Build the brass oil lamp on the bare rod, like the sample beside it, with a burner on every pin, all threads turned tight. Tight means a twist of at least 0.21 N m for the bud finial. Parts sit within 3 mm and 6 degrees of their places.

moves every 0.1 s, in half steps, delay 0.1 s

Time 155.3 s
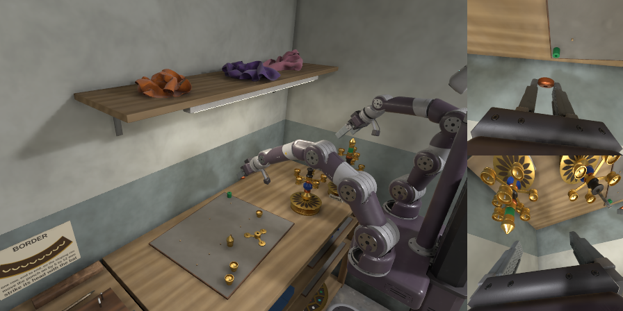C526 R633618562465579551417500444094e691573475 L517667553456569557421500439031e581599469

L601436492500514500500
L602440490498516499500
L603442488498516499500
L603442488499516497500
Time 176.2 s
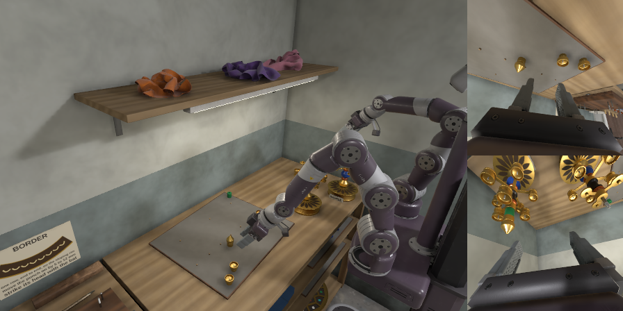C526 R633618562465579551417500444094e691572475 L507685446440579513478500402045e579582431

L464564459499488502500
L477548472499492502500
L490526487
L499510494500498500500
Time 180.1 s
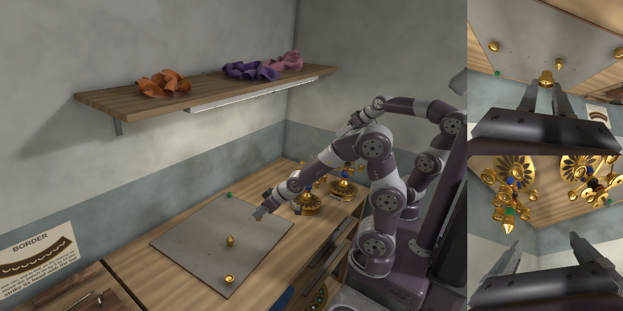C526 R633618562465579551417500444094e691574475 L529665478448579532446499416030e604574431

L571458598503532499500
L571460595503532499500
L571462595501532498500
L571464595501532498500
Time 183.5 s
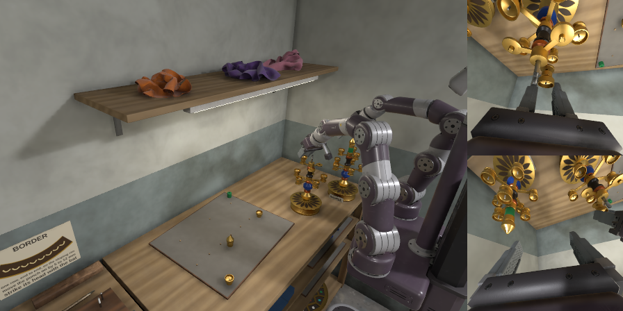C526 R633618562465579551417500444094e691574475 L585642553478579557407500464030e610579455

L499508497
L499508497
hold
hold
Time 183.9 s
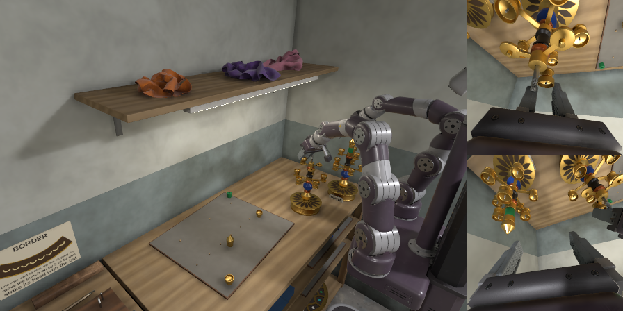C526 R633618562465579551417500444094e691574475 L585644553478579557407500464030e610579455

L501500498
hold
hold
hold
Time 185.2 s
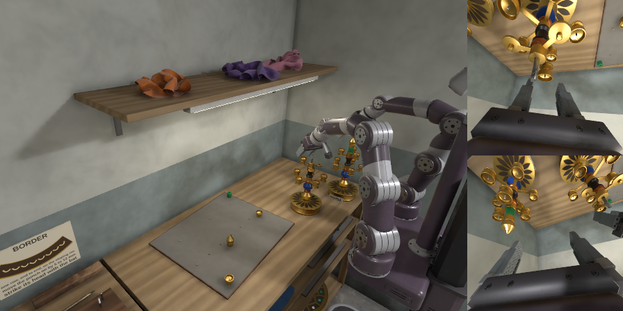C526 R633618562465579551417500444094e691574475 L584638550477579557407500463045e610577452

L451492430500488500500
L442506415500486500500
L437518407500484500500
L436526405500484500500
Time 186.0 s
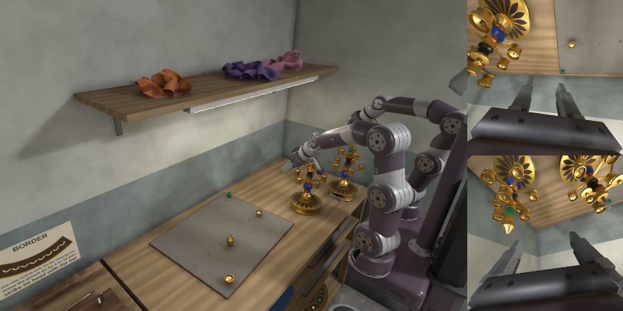C526 R633618562465579551417500444094e691574475 L559646516465579551417500444045e611573432

L437542407498478499500
L435542406497476501500
L437544407499474502500
L437546407499470502500
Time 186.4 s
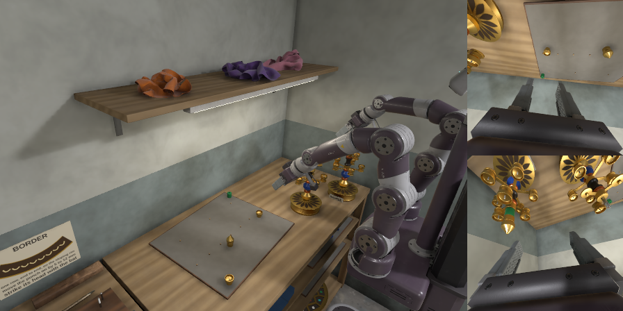C526 R633618562465579551417500444094e691574475 L547655498458579545427500431045e611573429

L436548405499468502500
L436546405498468499500
L436546405498468499500e464502509
Re500496500 L435548404500468500500e452498513
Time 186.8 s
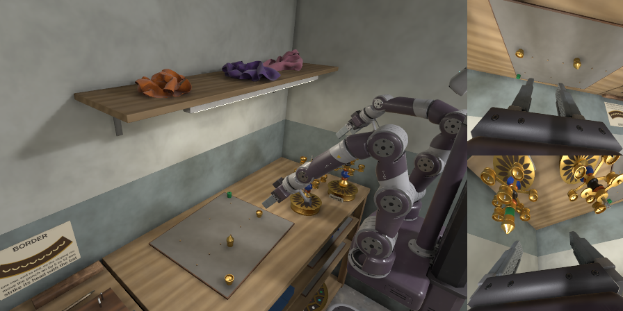C526 R633618562465579551417500444094e691574475 L534665479450579535444501417045e606574430

L435550404499468502500e447506510
L434550401499468502500e444516503
L437548400499468502500e442520499
L437548400499470502500e435522495
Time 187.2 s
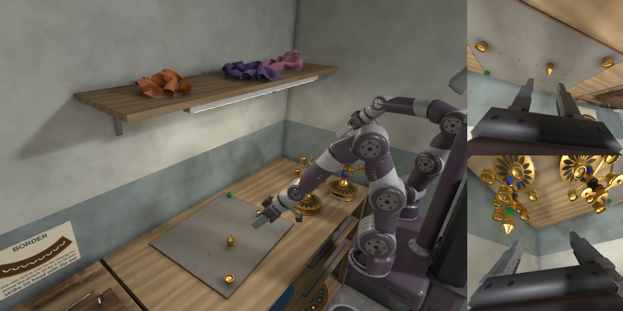C526 R633618562465579551417500444094e691574475 L522675461443579523463501407045e595576431

L438550403497470501500e430526492
L439552404497472501500e428530491
L440552407499472502500e428534484
L443550409499474502500e430538480
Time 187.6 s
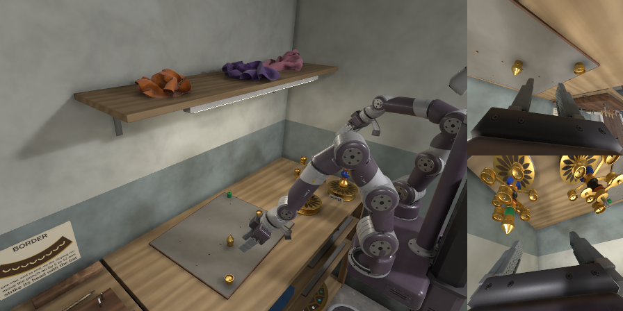C526 R633618562465579551417500444094e691574475 L509685442440579511482500402045e580582429

L446548413499476502500e434540478
L453544424499478502500e442538476
L465532443499484502500e457532483
L480520464499490502500e474520489
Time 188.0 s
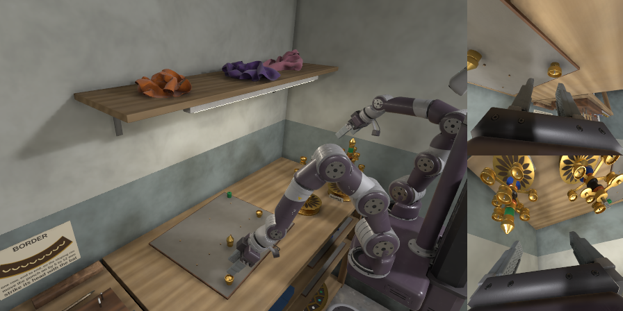C526 R633618562465579551417500444094e691574475 L499694427439579503496500400045e569589424

L492508483e487510494
Le496504500
hold
hold
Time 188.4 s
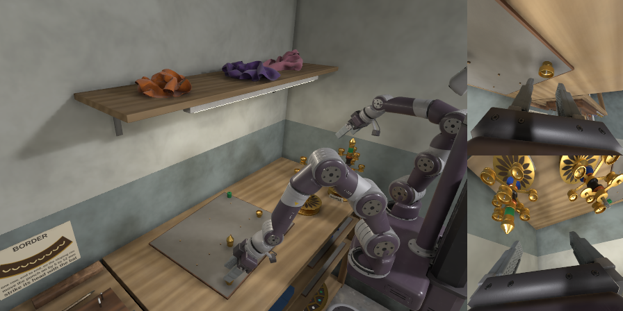C526 R633618562465579551417500444094e691574475 L498696425438579501498500400045e567590423

hold
hold
L502498501
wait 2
L502512501
L501524503
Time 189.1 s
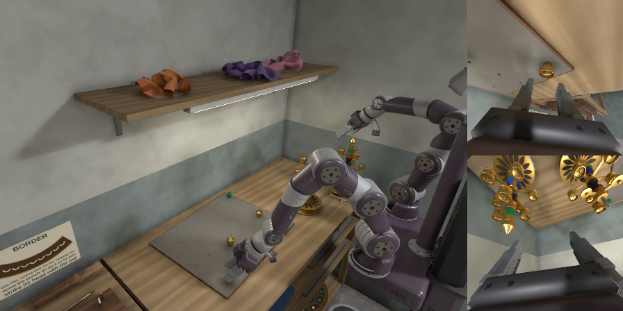C526 R633618562465579551417500444094e691574475 L498696425438578501498500400045e567591424

L501526503
L502520501
L503512499
hold
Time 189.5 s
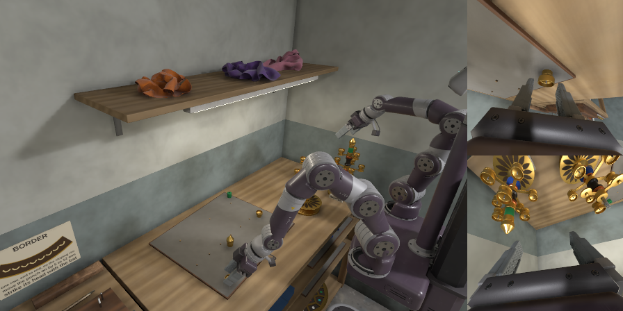C526 R633618562465579551417500444094e691574475 L497701425438579501498500400045e564594424

L502498501
hold
L502498501500500500460
L500498500500500500460
L500498500500500500460
L502498501500500500490
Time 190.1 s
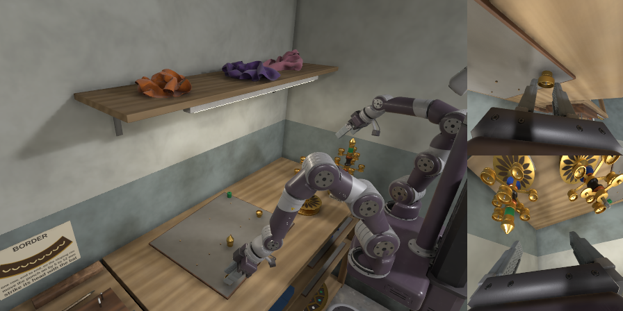C526 R633618562465579551417500444094e691574475 L497701426438579501498500400030e564594424

L503494499500500500490
L502478501500500500490
L502458501
L509448508500502500500
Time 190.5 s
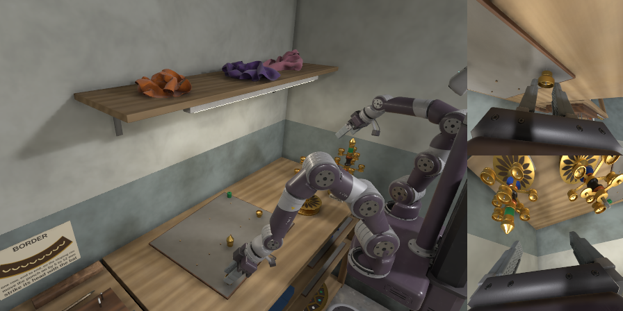C526 R633618562465579551417500444094e691574475 L497699426438579501498500400030e566592424

L519446519500506500500
L538442537500510500500
L555438555500516500500
L567436567500520500500
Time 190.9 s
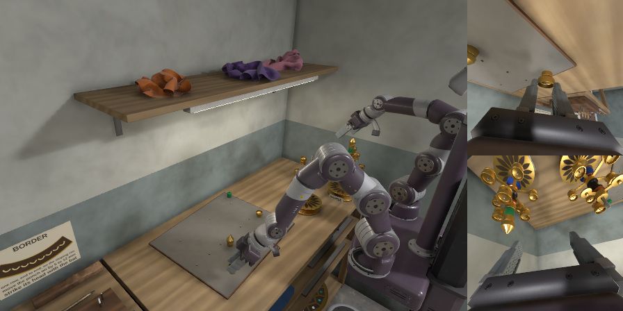C526 R633618562466579551417500444094e691574475 L503687431438579504493500400030e578583426

L573436573501522498500
L573438576501524498500
L574440578501526498500
L576440579500526500500
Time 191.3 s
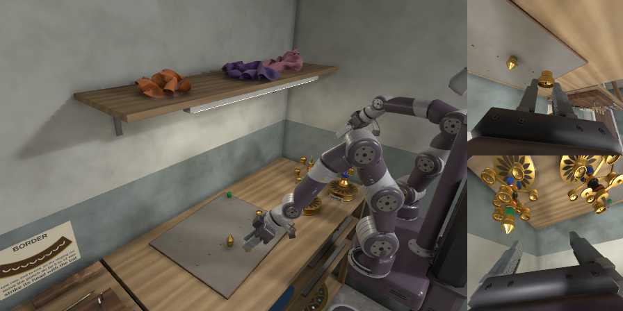C526 R633618562466579551417500444094e691574475 L518675445440579514477500403030e597575427

L575442581500528500500
L577442585501530498500
L578444588501534498500
L579446589501536498500
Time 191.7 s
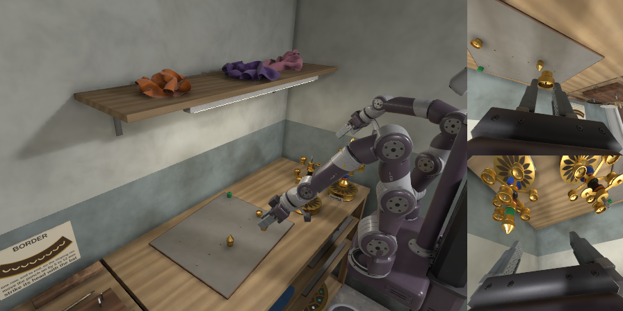C526 R633618562465579551417500444094e691574475 L533662460443579525459499409030e615572424

L579446589501536498500
L579444589501538498500
L579446589501538498500
L579450589501540498500
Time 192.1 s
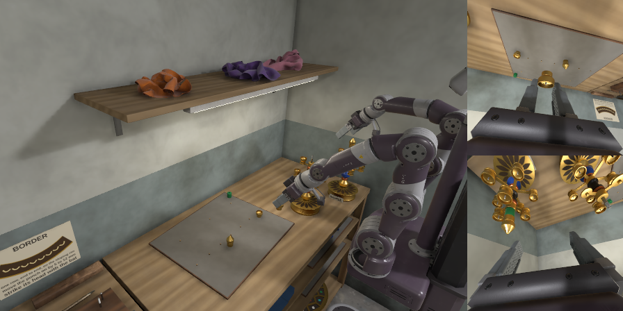C526 R633618562465579551417500444094e691574475 L549652477452579538437499422030e624572417

L581450590501540498500
L579454589501538498500
L580454591503538499500
L580458591503538499500
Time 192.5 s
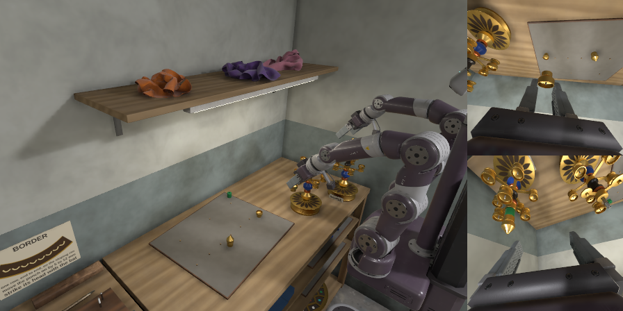C526 R633618562465579551417500444094e691574475 L565642494463579549419499441030e622572413

L580460591501538498500
L578464590501536498500
L579468593501534498500
L578474595501532498500
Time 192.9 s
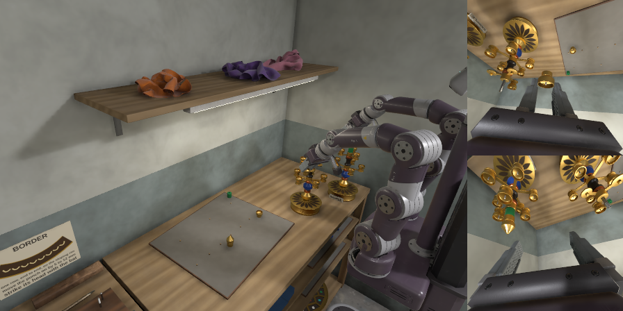C526 R633618562465579551417500444094e691574475 L581634513477579556407499463030e617571419

L576480598503530499500
L573490599503526499500
L569502598501524498500
L557522594501520498500
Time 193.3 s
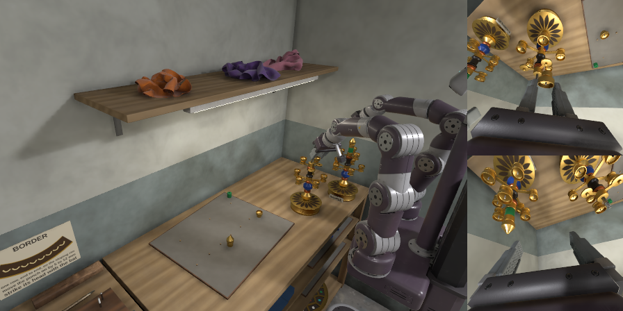C526 R633618562465579551417500444094e691574475 L596631532488579560402499481030e614572434

L545538587504514498500
L527542563503508499500
L511536540503504499500
L503520518
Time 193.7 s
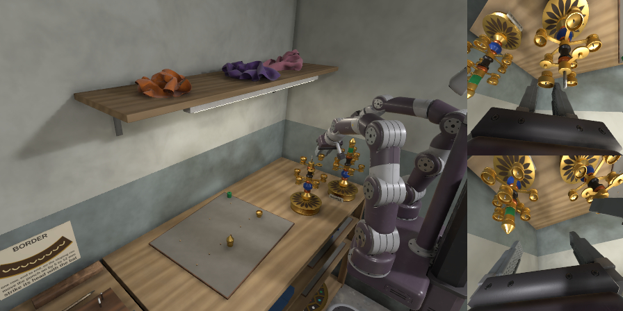C526 R633618562465579551417500444094e691574475 L604638548493579561401500490030e614575447

hold
L501500498
hold
hold
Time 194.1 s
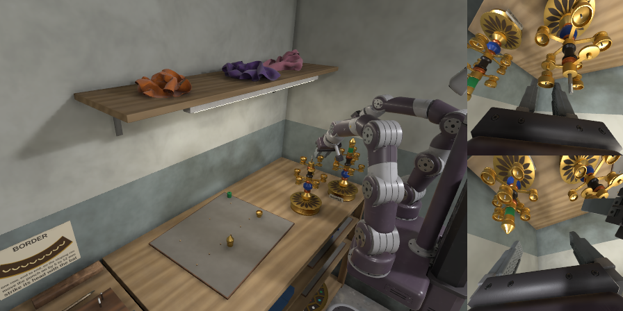C526 R633618562465579551417500444094e691574475 L604640549494579561400500490030e614576448

L499502497
L499506497
L501508498
L501510498
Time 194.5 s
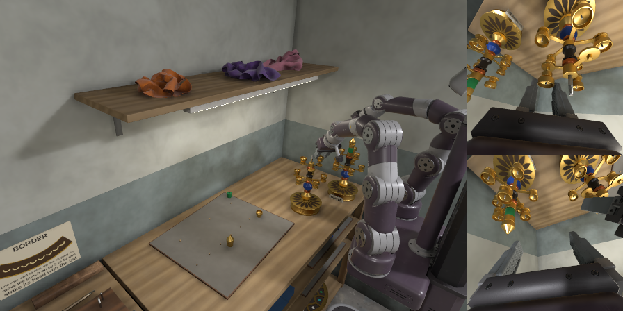C526 R633618562465579551417500444094e691574475 L604641549494579561400500490030e614576448

L501510498
L499508497
L499510497
L500512500
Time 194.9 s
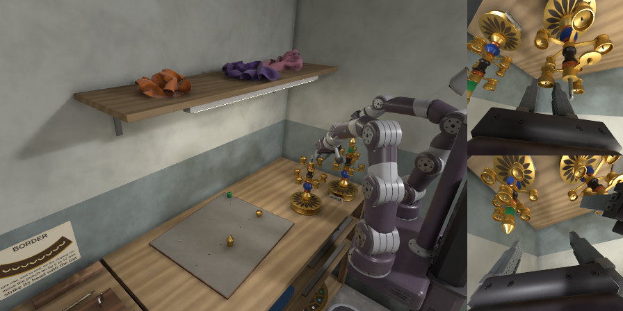C526 R633618562465579551417500444094e691574475 L605643549494579561400500490030e614576449

hold
hold
L501500498500500500510
hold
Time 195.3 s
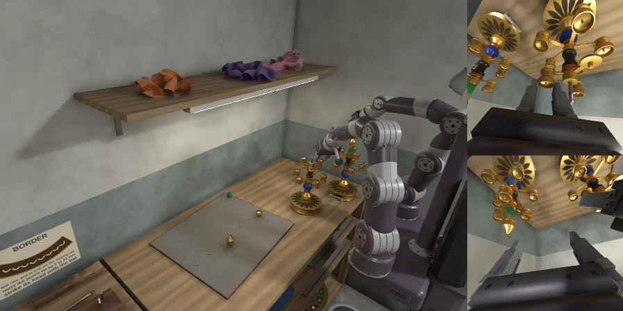C526 R633618562465579551417500444094e691574475 L604644549494579561400500490030e614576449

hold
hold
hold
L501488494
L501478487
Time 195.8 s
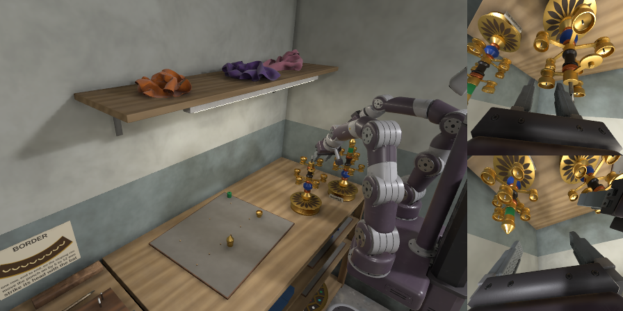C526 R633618562465579551417500444094e691574475 L605644549494579561400500490040e614576449

L504474467
L501476444
L488480432500496500500
L467488428500490500500
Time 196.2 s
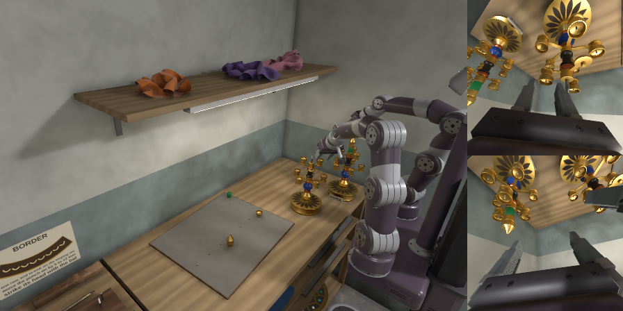C526 R633618562465579551417500444094e691574475 L605639541494579562401500490040e614573438

L439500435498482499500
L415512443498476499500
L401524455497472501500
L394534466499472502500
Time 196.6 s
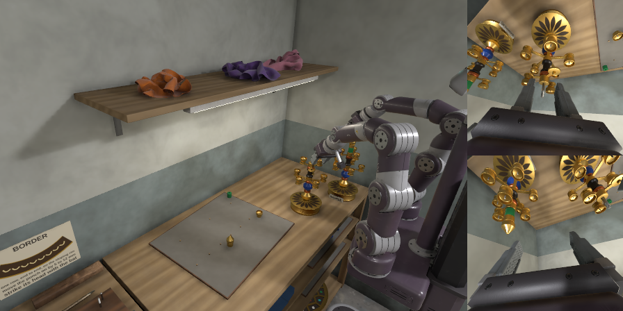C526 R633618562465579551417500444094e691574475 L592640529486579560403501477040e614572431

L396544474499472502500
L395550480500472500500
L399558485499474502500
L402562487499476502500
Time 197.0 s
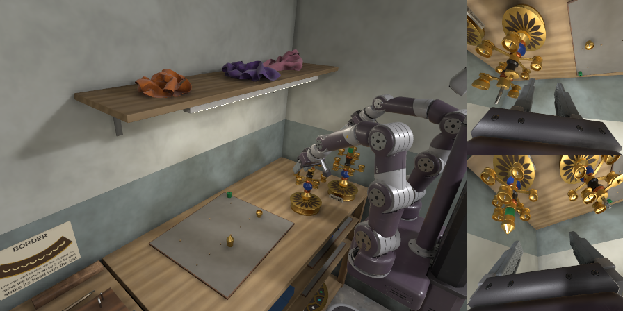C526 R633618562465579551417500444094e691574475 L571649524475579556409501459040e609574437

L407570490499478502500
L411574492501480503500
L417580494501482503500
L423584495500484500500
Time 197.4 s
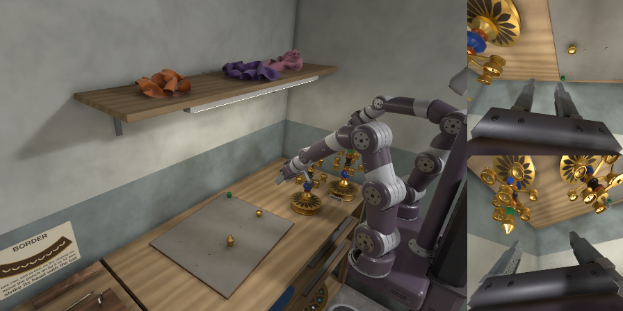C526 R633618562465579551417500444094e691574475 L552664523467579552416500446040e600578448

L429588497500486500500
Re500502500 L435592495502488501500e436542559
L442592495502488501500e439548554
L451588496e444550545
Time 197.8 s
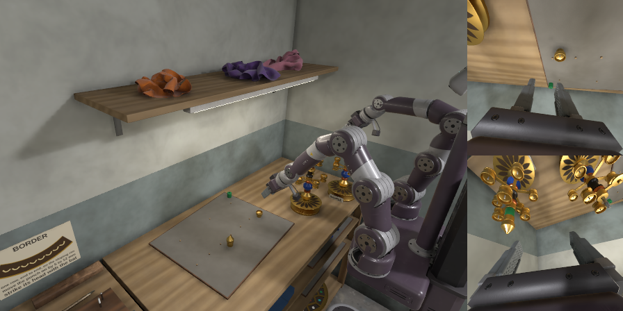C526 R633618562465579551417500444094e691574475 L539682523463579548421500439040e587587459

L464570497499494502500e457546535
L479548496e472532523
L490524496
L497506498502498501500
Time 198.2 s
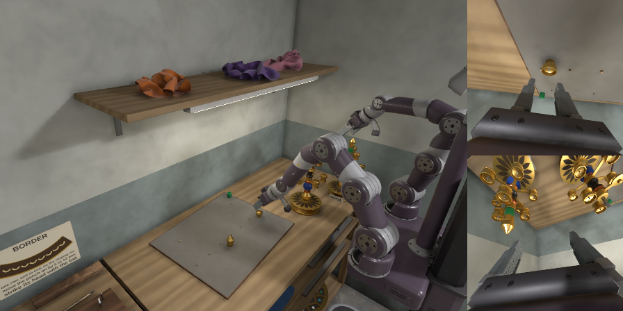C526 R633618562465579551417500444094e691574475 L532695523461579547423500436040e581594464

hold
hold
hold
hold
hold
